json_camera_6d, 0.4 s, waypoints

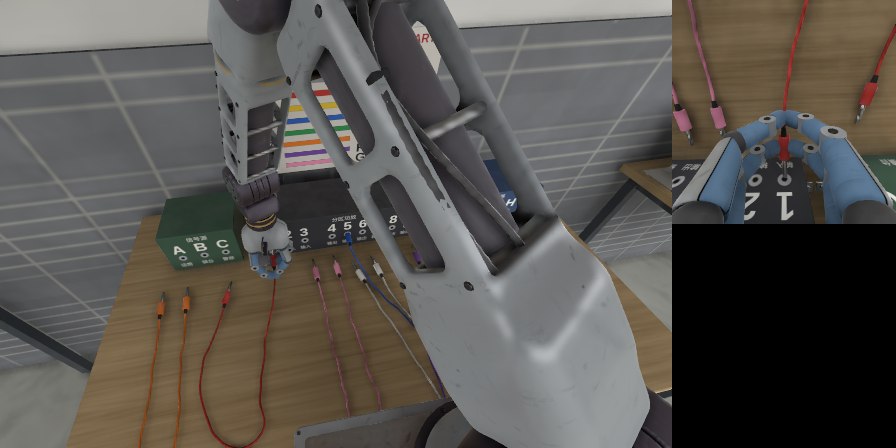R -145 100 712, 1 70 71, -98 14 -12, 0, tips 19 -3 146, 18 5 147, -18 11 145, -18 -12 145. Base. Head -10 47. Camera 637, 0 -68 -73
{"arm": {"position": [-0.145, 0.100, 0.712], "rotation": [0.182, 0.697, -0.694, -0.983, 0.136, -0.121], "gripper": 0.000, "thumb": [0.019, -0.003, 0.146], "index": [0.018, 0.005, 0.147], "middle": [-0.018, 0.011, 0.145], "ring": [-0.018, -0.012, 0.145]}, "base": [0.000, 0.000, 0.000], "head": [-0.171, 0.816]}

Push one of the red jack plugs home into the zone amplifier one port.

{"arm": {"position": [-0.149, 0.083, 0.724], "rotation": [0.183, 0.698, -0.692, -0.983, 0.137, -0.121], "gripper": 0.000, "thumb": [0.019, 0.027, 0.125], "index": [0.018, -0.039, 0.111], "middle": [-0.018, -0.029, 0.117], "ring": [-0.018, 0.029, 0.117]}, "base": [0.000, 0.000, 0.000], "head": [-0.171, 0.817]}
